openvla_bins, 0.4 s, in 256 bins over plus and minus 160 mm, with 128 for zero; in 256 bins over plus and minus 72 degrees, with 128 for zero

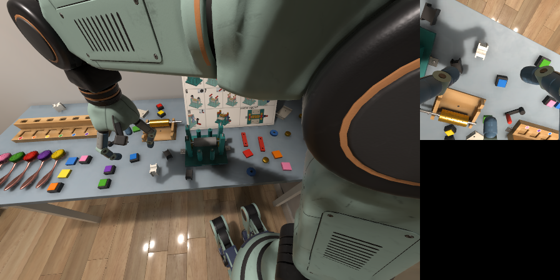R -216 8 390, -9 61 78, -100 -5 -7, 78, tips 0 -47 147, 41 23 146, -40 24 146. Base. Camera 508, 0 -60 -80

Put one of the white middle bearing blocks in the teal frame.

120 167 175 130 120 118 141 128 128 128 128 128 128 128 128 128 128 128 128
